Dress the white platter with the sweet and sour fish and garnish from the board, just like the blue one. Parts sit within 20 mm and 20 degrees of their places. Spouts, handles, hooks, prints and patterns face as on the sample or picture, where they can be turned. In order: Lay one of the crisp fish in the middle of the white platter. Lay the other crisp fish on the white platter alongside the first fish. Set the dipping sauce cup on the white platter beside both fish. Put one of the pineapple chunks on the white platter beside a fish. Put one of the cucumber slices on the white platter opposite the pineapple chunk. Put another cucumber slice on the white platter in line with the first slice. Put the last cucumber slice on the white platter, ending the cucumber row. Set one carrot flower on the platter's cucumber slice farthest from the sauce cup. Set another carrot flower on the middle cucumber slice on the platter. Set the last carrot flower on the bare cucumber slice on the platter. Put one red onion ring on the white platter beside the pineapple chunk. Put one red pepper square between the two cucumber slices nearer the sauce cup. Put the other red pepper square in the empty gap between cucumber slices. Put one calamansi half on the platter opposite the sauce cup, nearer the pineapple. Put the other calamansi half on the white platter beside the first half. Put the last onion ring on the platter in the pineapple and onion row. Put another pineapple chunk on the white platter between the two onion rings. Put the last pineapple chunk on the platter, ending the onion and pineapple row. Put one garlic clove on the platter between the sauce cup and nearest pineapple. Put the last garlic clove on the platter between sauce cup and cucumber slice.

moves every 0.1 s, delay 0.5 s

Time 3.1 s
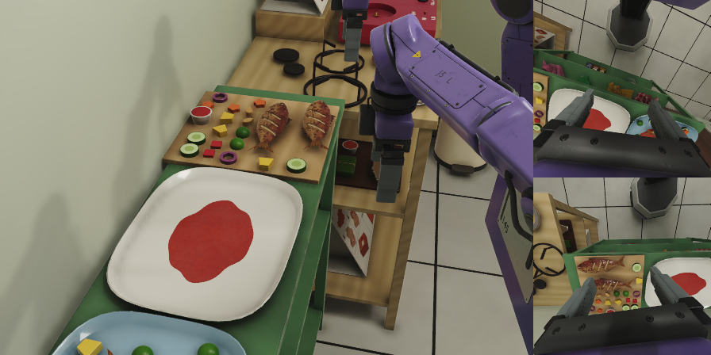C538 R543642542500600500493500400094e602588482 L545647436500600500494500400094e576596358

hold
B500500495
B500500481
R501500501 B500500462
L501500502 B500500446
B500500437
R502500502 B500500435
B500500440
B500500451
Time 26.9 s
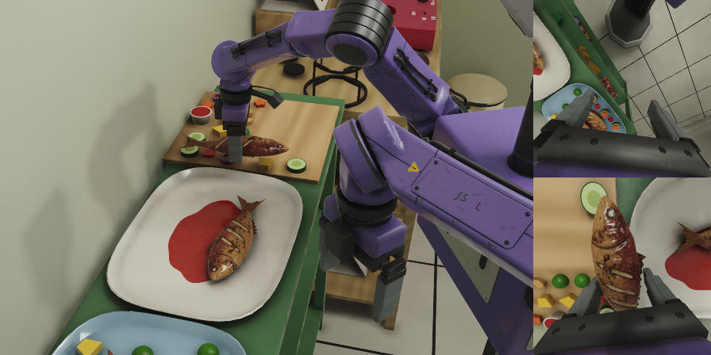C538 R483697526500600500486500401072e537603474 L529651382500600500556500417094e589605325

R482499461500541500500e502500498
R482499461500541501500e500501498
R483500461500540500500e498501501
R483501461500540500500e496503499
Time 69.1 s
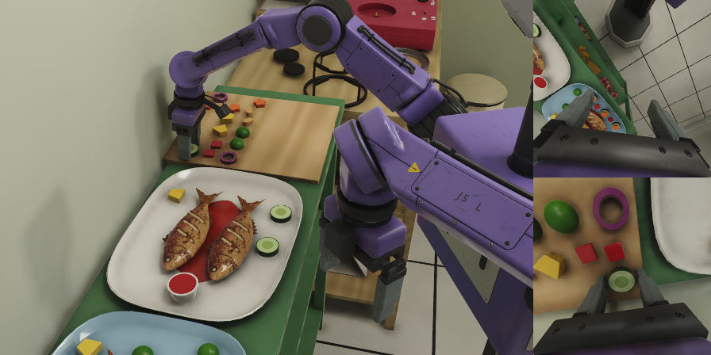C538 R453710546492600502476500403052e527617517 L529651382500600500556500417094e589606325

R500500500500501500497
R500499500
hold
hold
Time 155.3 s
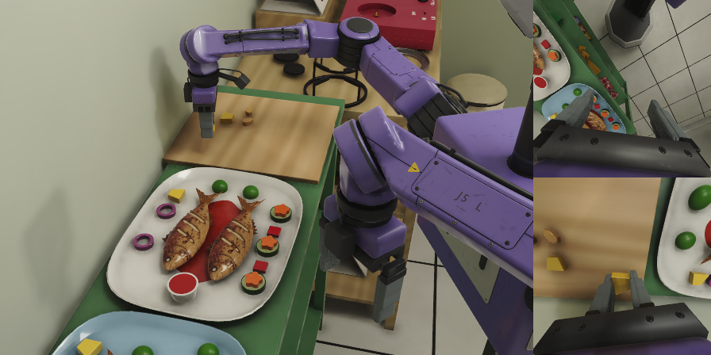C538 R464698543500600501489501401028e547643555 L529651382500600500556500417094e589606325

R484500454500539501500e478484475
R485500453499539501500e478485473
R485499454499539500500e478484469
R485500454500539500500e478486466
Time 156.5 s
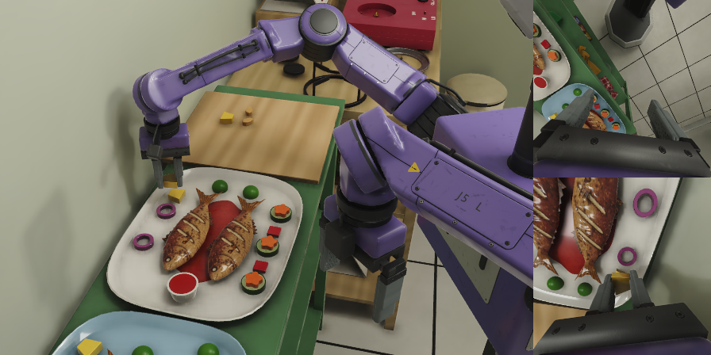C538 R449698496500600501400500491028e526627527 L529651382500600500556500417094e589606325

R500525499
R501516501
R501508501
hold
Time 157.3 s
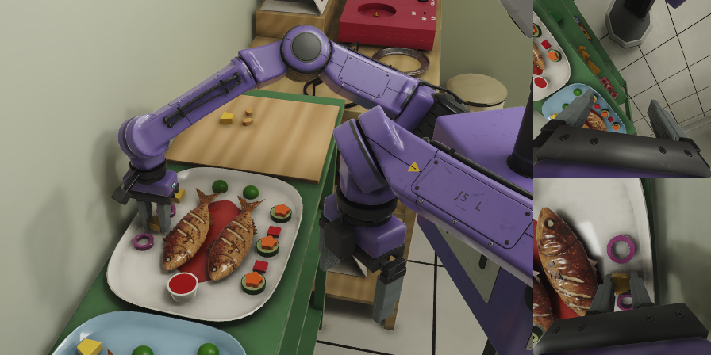C538 R443712480500600500403500526028e517630511 L529651382500600500556500417094e589605325

hold
hold
hold
R500496500
R500489500
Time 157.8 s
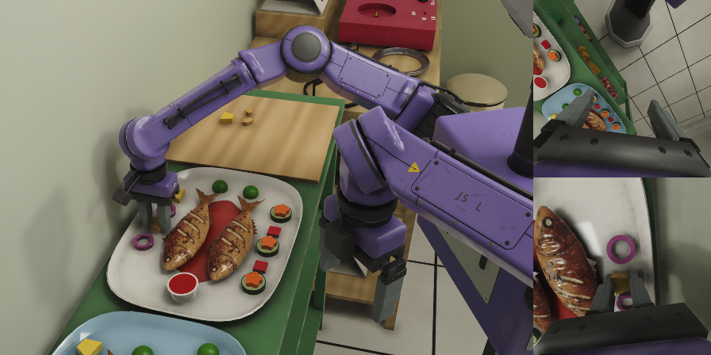C538 R443712481499600500403500526035e517630511 L529651382500600500556500417094e589605325

R501478503
R503468508e508489509
R507467521
R513473539
R518483554
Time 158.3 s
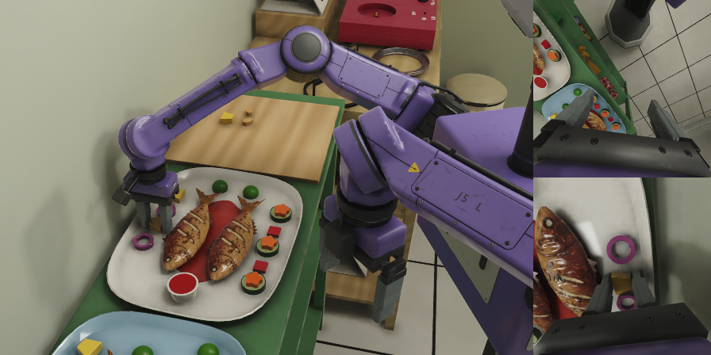C538 R443711480499600500403500526035e517630511 L529651382500600500556500417094e589605325

R521492562e526496543
R521497563500499499500e527502543
R521499563e527506541
R521500564e528507539
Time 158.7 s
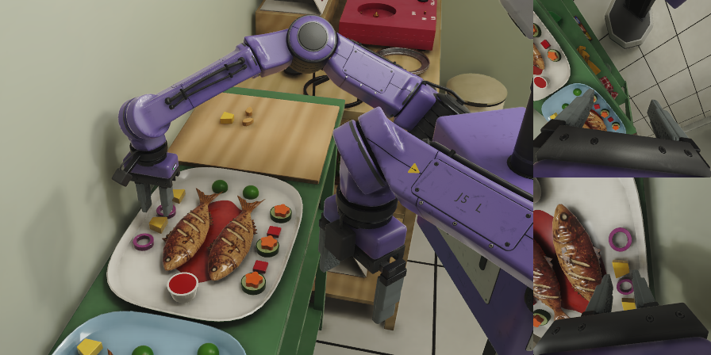C538 R445702484499600500403499526035e520627514 L529651382500600500556500417094e589606325

R521500564e528510536
R521500564e528512534
R522501564e528515531
R521500564501499500500e528517529
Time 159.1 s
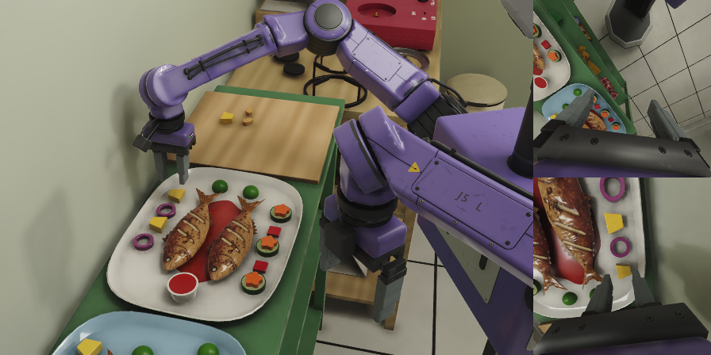C538 R451698506499600500403499526035e529624529 L529651382500600500556500417094e589606325

R521501564e526519526
R521500564e525522524
R521500565
R521501564501499499500
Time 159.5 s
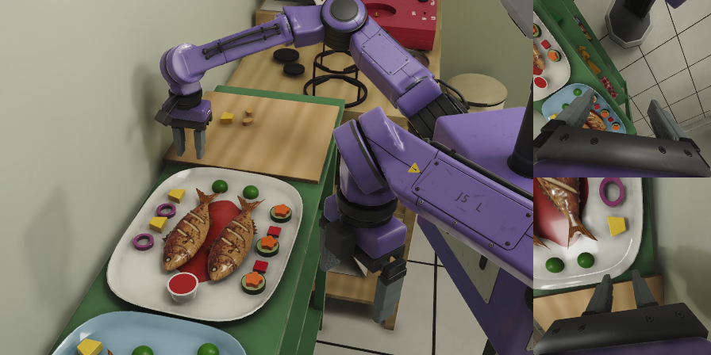C538 R458698528499600499403500525035e538628542 L529651382500600500556500417094e589606325

R521502563
R519504558
R516506550e509520508
R513508540e506519506
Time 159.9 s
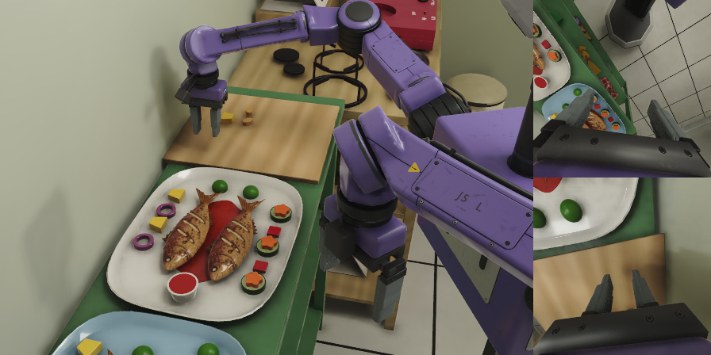C538 R465698550499600500403499524035e548634552 L529651382500600500556500417094e589606325

R509510528e503520505
R506509518
hold
hold
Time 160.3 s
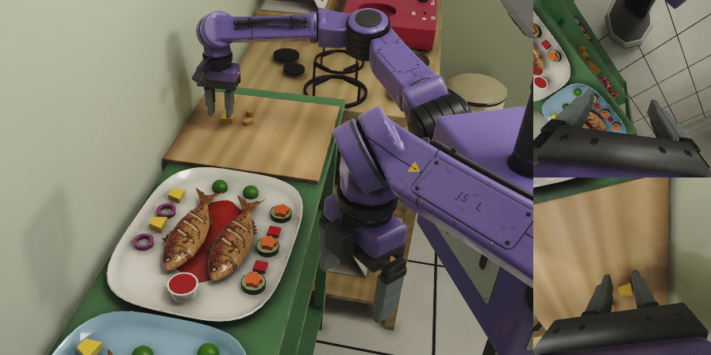C538 R472699574500600500403500523035e555643558 L529651382500600500556500417094e589606325

hold
hold
R500505500500501500503
R499510500500502500500
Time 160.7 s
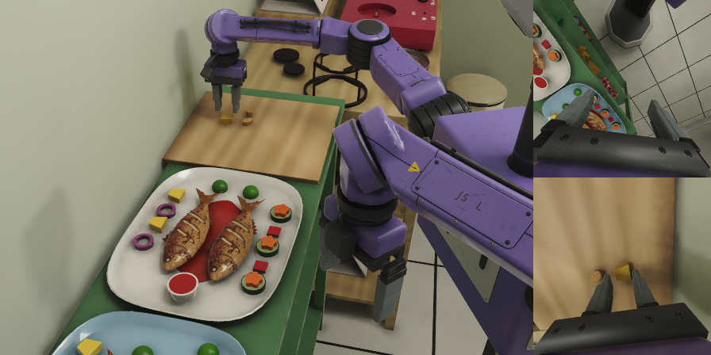C538 R474703581500600500403500523035e556648560 L529651382500600500556500417094e589605325

R499516500
R499517499500502500500
R500515499
R500512499
R500507500
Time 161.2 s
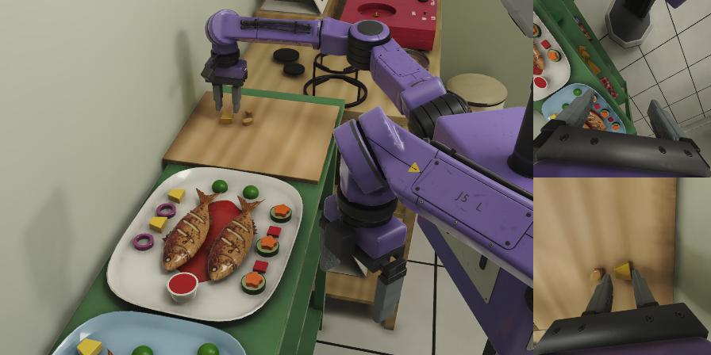C538 R475703582500600500403500524038e556648560 L529651382500600500556500417094e589605325

hold
hold
hold
R501500500500500500497
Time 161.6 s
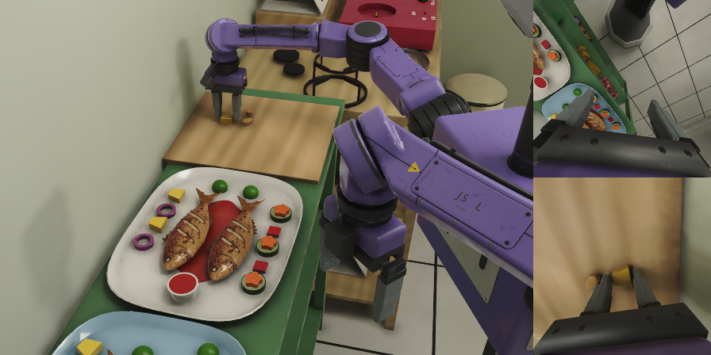C538 R474709581500600500403500526038e555649560 L529651382500600500556500417094e589605325

hold
R500500500500500500497
hold
R500499500500500500497
hold
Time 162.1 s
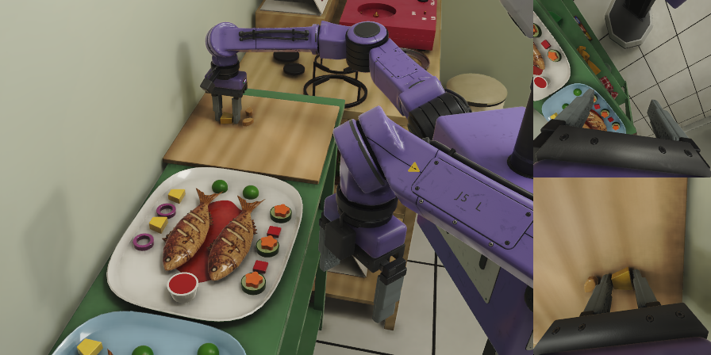C538 R474710581500600500403500526038e555649560 L529651382500600500556500417094e589605325

R500500500500500500497
R500500500
hold
hold
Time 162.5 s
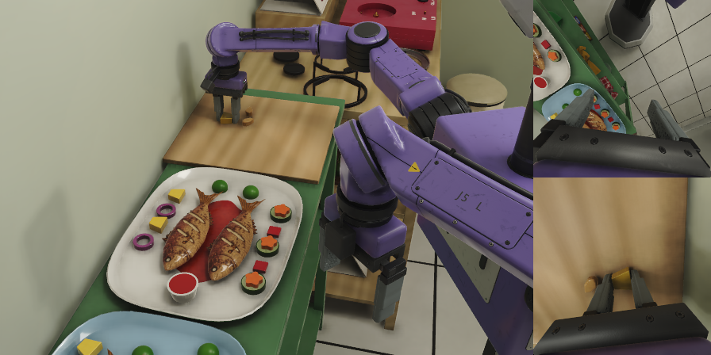C538 R474710582500600500403500526032e555649559 L529651382500600500556500417094e589605325

R500496499
R500489499500500500496
R499480494500498500509
R496472485500495500500e499499500
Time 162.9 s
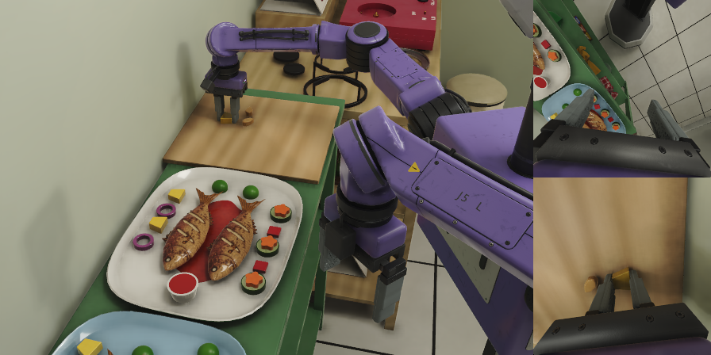C538 R474710582500600500403500526028e555649559 L529651382500600500556500417094e589605325

R491471471500488500497e498495498
R487476457500477500509
R484484449500468500500
R483491446500462500500
R483496447499460500500
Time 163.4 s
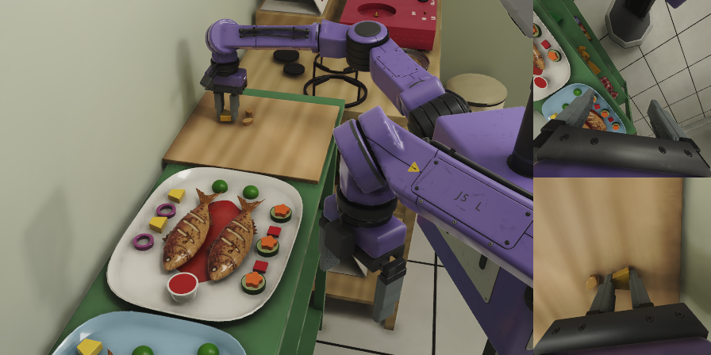C538 R474706581500600500403500525027e555648559 L529651382500600500556500417094e589605325

R484499448499459500500
R484500449499459500500
R484500448499459500500
R484500448500459500500
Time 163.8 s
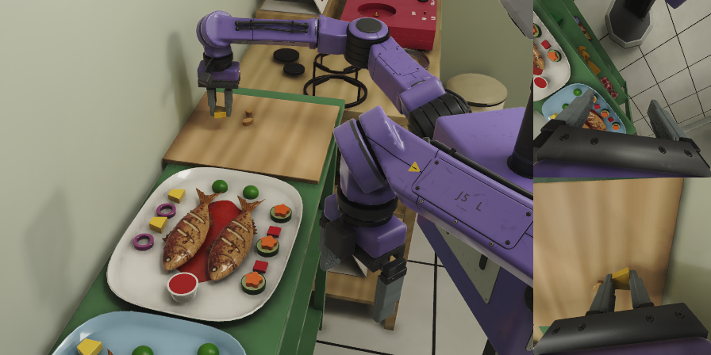C538 R470699568500600501400500502028e554646558 L529651382500600500556500417094e589606325

R484500448500459500500
R484500448500459500500
R484500449499459500500
R484500449499460500500e477495480
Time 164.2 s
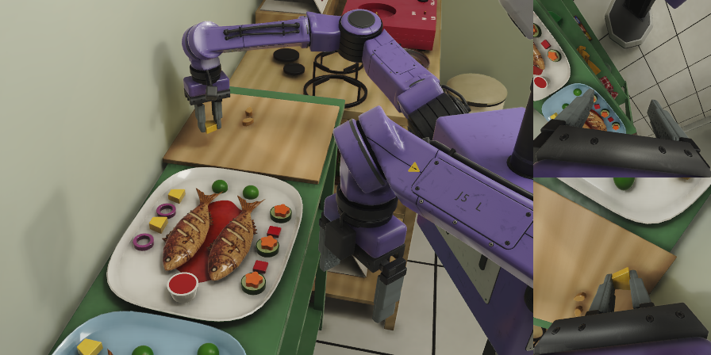C538 R464698548500600500414500449028e547639553 L529651382500600500556500417094e589606325

R484500449499460500500e476498479
R484500448500459500500e476499477
R483500449500459501500e476499475
R483500449500459501500e476500473
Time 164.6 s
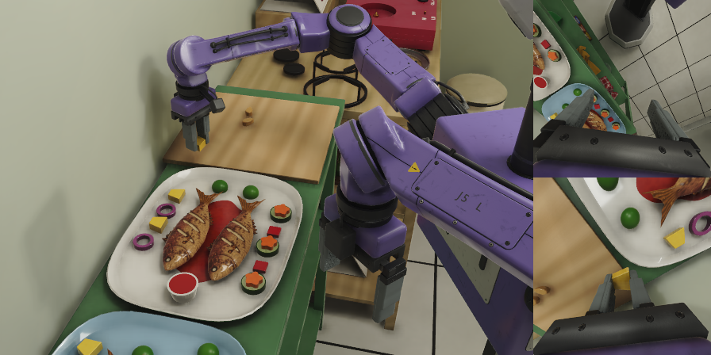C538 R459698532500600501444501417028e541635548 L529651382500600500556500417094e589606325

R484500449499459500500e476502471
R484499448499459500500e476503469
R484499448500459500500e477506468
R484500448500460501500e478506466
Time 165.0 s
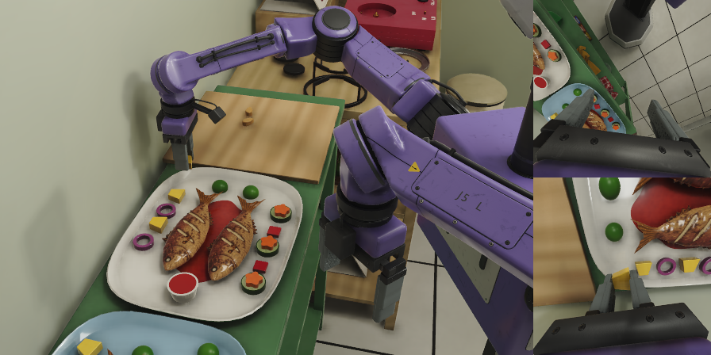C538 R453698511500600501496501400028e531633538 L529651382500600500556500417094e589606325

R484500449500460501500e479507464
R484501448500459500500e480509460
R483502447500459500500e480512455
R483507446499463500500e481516452
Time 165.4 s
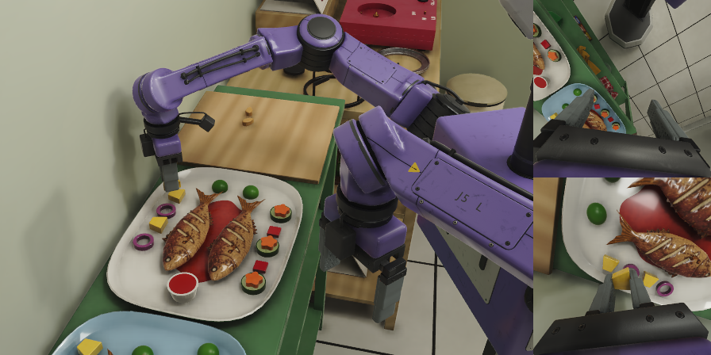C538 R448698493500600500544500410028e522634527 L529651382500600500556500417094e589606325

R483513446499471501500
R486522456500481501500
R491530473500490501500
R496531489
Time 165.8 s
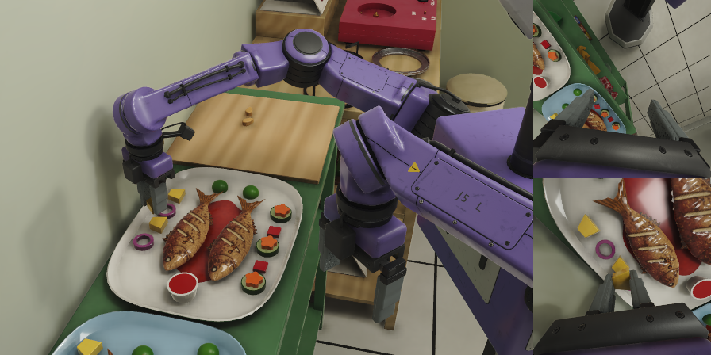C538 R443698477500600501578500437028e517636517 L529651382500600500556500417094e589605325

R499527499
R500518502
R500509501
hold
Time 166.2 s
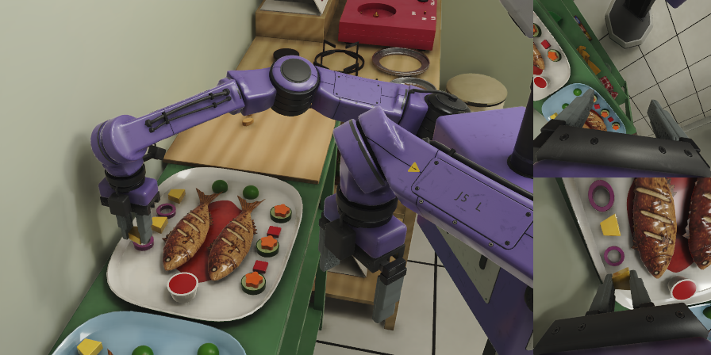C538 R437703457500600500596500473028e510644497 L529651382500600500556500417094e589605325

hold
hold
hold
R500500501500500500510
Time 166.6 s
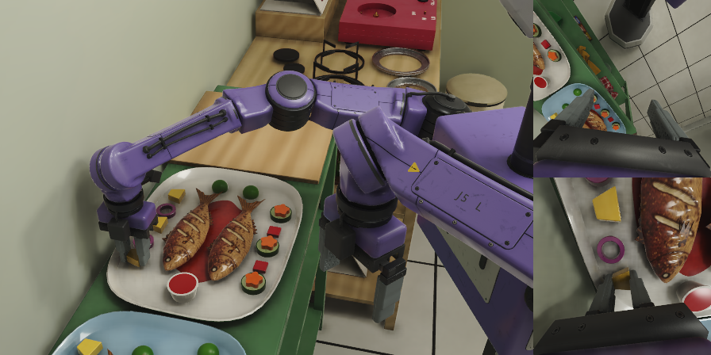C538 R437711456500600500597500474028e510647496 L529651382500600500556500417094e589605325

R500500500500500500508
hold
hold
R500496500
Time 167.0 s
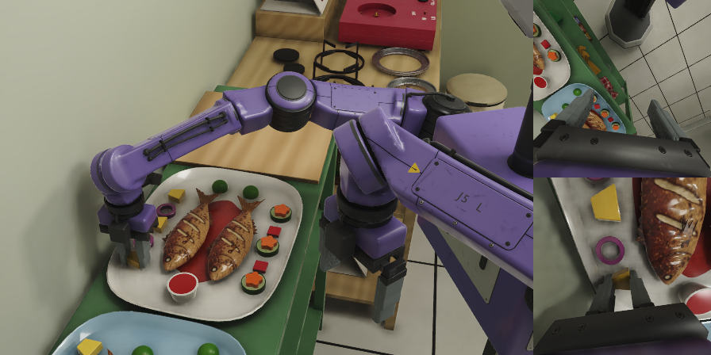C538 R437712456500600500597500474028e510647496 L529651382500600500556500417094e589605325

R500489500
R502479505
R506470513500501500500
R512468527500502500500e508482534
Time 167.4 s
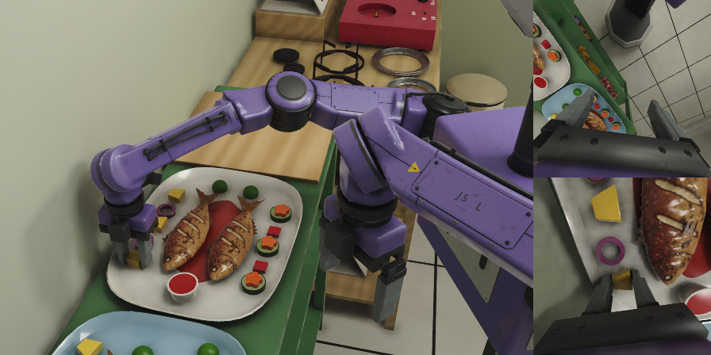C538 R437712456500600500597500474036e510647496 L529651382500600500556500417094e589605325

R518473542500503500500
R523481554500505500500
R526489560500506500500
R528495562500507499500
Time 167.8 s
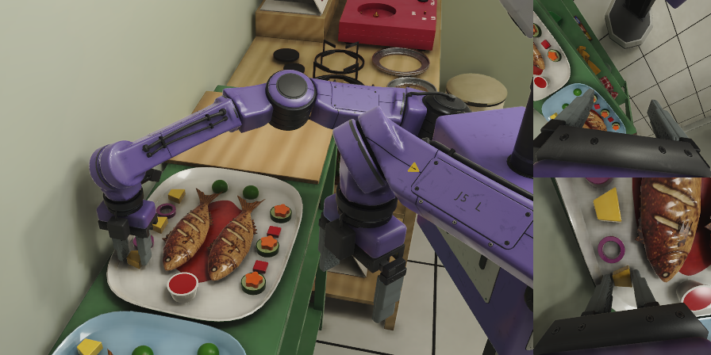C538 R437708457500600500597500474036e511644498 L529651382500600500556500417094e589605325

R528499562500507499500e529500555
R528500562500507499500e531505552
R527501562500506499500e534507548
R527500563500507499500e535509544
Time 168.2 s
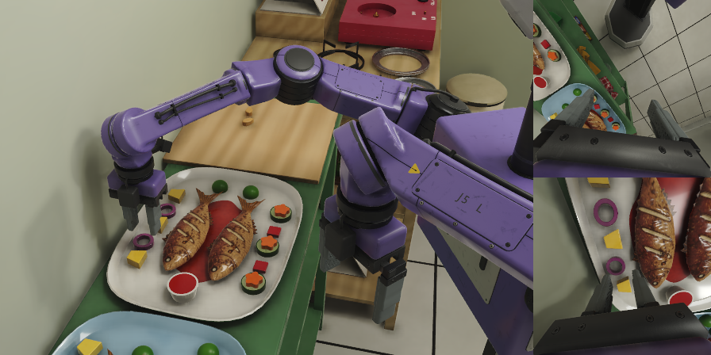C538 R443699471499600500595501470036e516638517 L529651382500600500556500417094e589606325

R528501563500507499500e537513541
R528500563500507499500
R528501563501506499500
R527500563501507499500
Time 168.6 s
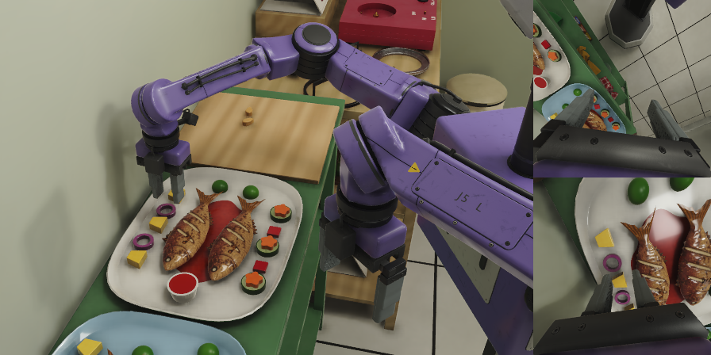C538 R451698490499600500593501463036e524638532 L529651382500600500556500417094e589606325

R527500563501507500500
R527500563501507500500
R528501563500507499500
R527501563500507499500
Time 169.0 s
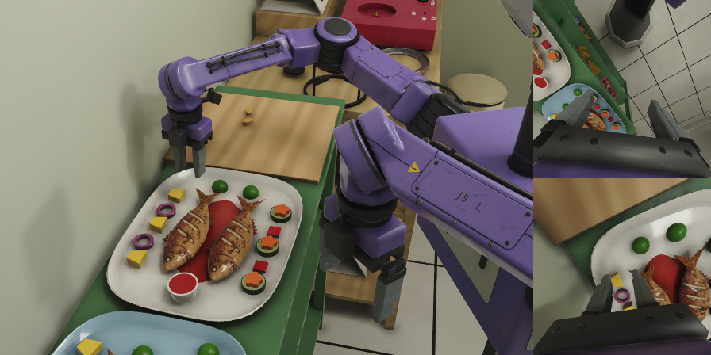C538 R461698515499600499589500455036e540643550 L529651382500600500556500417094e589606325

R527501563500507499500
R527501562501506499500
R527502561501506499500
R525504557501505500500
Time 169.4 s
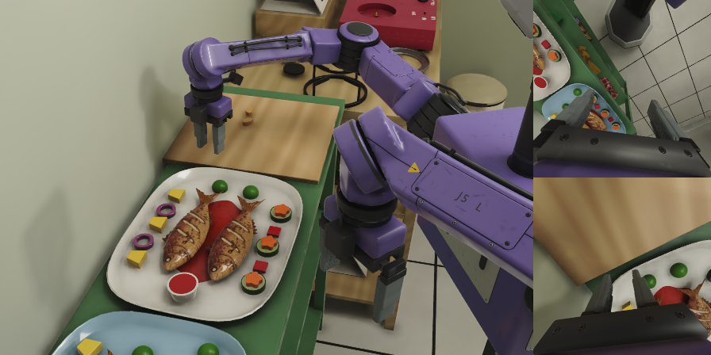C538 R470698537499600500585501448036e553651559 L529651382500600500556500417094e589606325

R522507550501504500500
R517509539501503500500
R512511528
R507509517
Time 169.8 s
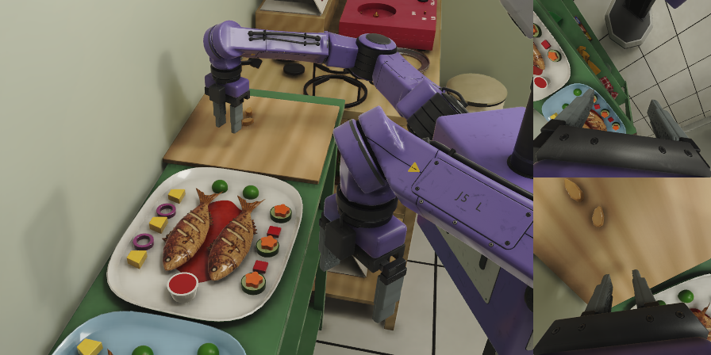C538 R479698558500600499581500441036e563659563 L529651382500600500556500417094e589606325

R503505508
hold
hold
hold
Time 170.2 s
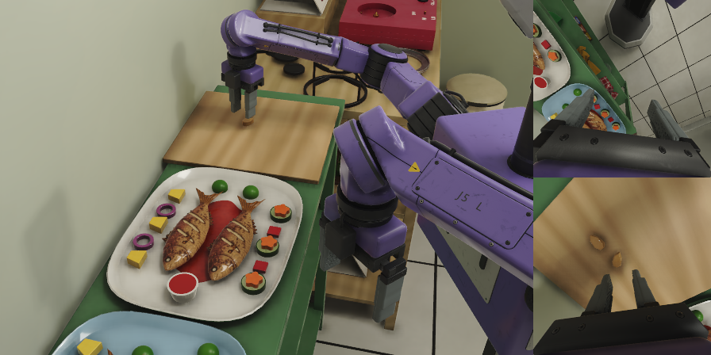C538 R485700574499600500578500438036e567664563 L529651382500600500556500417094e589606325

R501505501500501500492
R502510502500502500500
R502516502
R502518501
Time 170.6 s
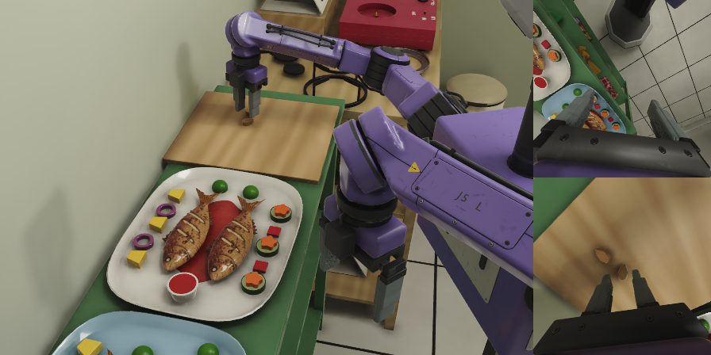C538 R487702578500600500578500437036e568665563 L529651382500600500556500417094e589606325

R501516501500501500500
R501512500
R500507500
hold
hold
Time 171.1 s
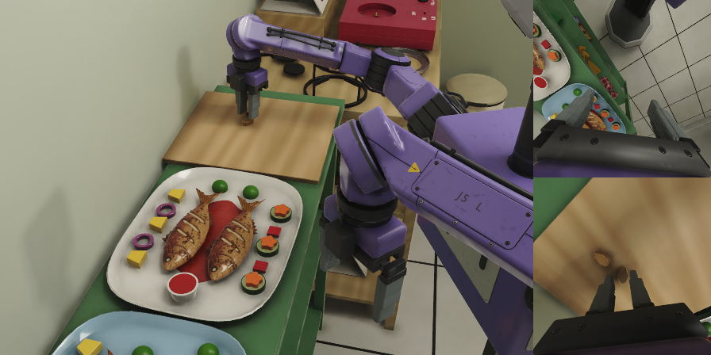C538 R487706579500600500577500436028e569666563 L529651382500600500556500417094e589606325

hold
R500500500500500500497
hold
hold
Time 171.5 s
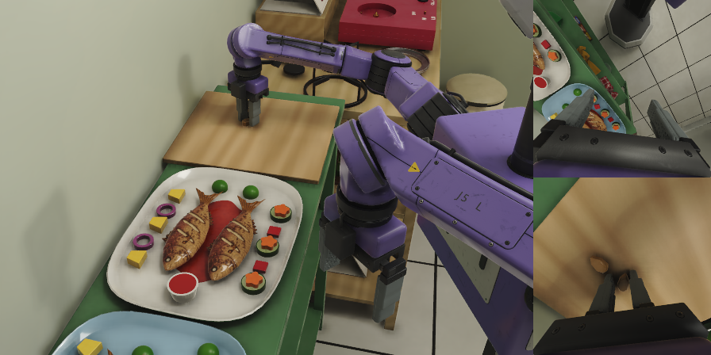C538 R488710579500600500576500435028e570667563 L529651382500600500556500417094e589606325

R500499500500500500497
hold
R500499500500500500497
hold
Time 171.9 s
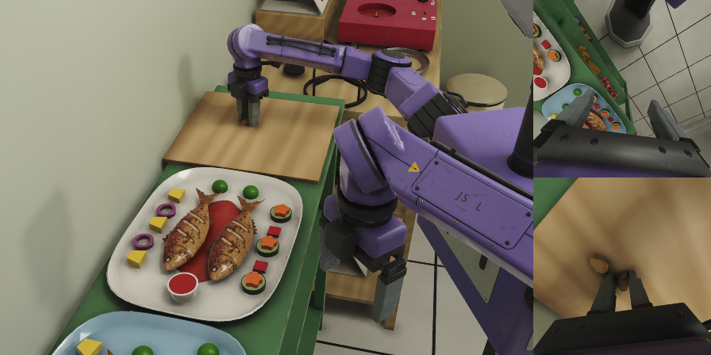C538 R488710579500600500576500435025e570667563 L529651382500600500556500417094e589606325

hold
hold
R500500499500500500497
R500500499500500500496
